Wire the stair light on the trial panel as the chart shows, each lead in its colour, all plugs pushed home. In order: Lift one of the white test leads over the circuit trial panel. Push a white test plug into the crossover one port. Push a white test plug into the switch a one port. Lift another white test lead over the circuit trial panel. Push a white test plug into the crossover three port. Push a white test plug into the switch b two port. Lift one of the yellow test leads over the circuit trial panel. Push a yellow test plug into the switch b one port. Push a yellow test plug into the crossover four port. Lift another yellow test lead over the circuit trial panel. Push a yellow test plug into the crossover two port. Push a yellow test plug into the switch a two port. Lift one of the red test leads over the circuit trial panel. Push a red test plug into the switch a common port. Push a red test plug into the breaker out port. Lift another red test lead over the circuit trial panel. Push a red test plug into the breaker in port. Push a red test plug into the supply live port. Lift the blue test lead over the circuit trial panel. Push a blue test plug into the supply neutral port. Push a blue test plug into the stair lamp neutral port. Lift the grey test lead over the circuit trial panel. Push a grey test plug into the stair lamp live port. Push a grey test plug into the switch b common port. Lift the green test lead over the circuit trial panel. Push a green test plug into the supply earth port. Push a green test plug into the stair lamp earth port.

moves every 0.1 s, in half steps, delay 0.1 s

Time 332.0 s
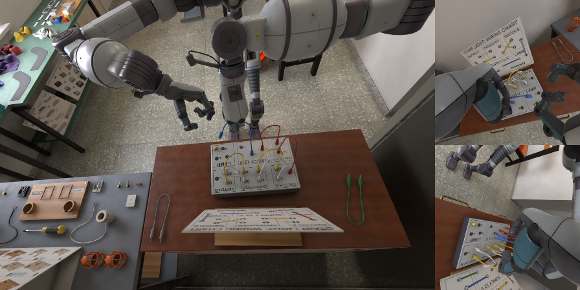C560 R465637343537567436563533571027t524525633i525591635m509554592e343602422 L490631342494597524480475595000t524451634i528435636m509444579e600581379

R542552495504500490500t500503500i501495500
R548552491502500490500t500502500i501495500e519524474
R546546487502500492500t500502500i501495500e521518470
R538530481t500502500i500495500
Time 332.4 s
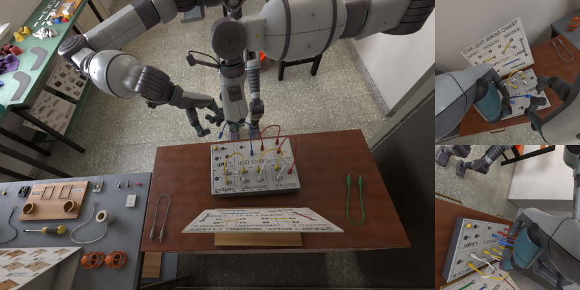C560 R473647342542567438564527572018t524531633i526584635m509554592e346607418 L490632342494597524480475595000t524451634i528435636m509444579e600581379

R528514481t500503500i500495500
R514504486t500503500i500495500
Rt500504500i501495500
Rt500504500i501495500
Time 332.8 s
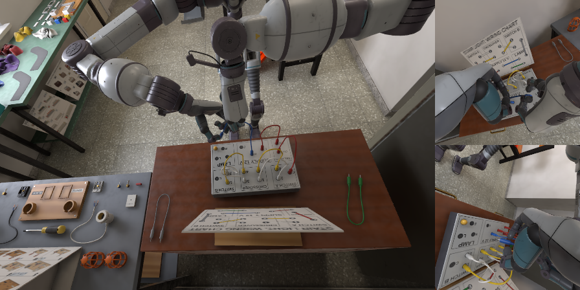C560 R480651338543567439564525572012t524534633i526578635m509554592e350609412 L490631342494597524480475595000t524451634i528435636m509444579e600581379

Ri501495500
Rt499503500i500495501
Rt500503500i500496501
Rt500504500i500495500
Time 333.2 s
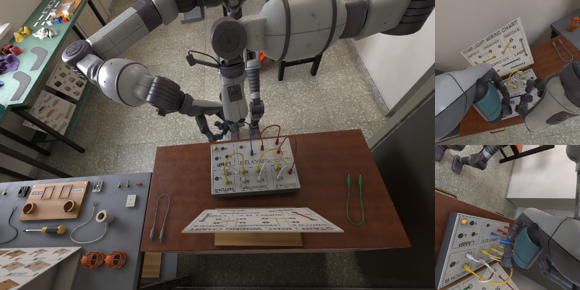C560 R479651338543566439564525572005t524538633i527572635m509554592e350609412 L489631342494597524480475595000t524451634i528435636m509444579e600581379

Rt500505500i501494500
Rt500503498i501496498
Rt501510495i502491494m500500497
Rt502517492i503485490m500499496
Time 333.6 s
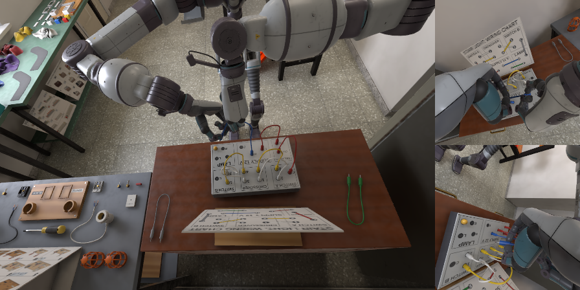C560 R479651338543566439564525572000t524540634i527568637m509554592e350609412 L490632342494597524480475595000t524451634i528435636m509444579e600581379

Rt502518492i503483490m500500496
Rm500500496
Rm500500496
Rm500500496
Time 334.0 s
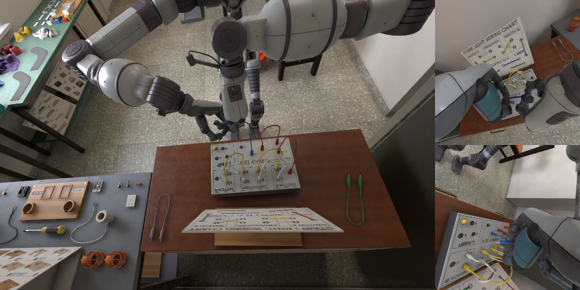C560 R479651338543566439564525572000t523542633i528567636m509554587e350609412 L490632342494597524480475595000t524451634i528435636m509444579e600581379

Rm500500496
hold
Rm500500496
hold
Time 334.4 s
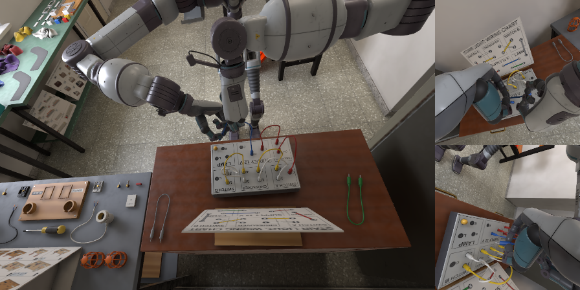C560 R479651338543566439564525572000t523542633i529567636m509554582e350609412 L490631342494597524480475595000t524451634i528435636m509444579e600581379

hold
R500498502m500502499
hold
hold
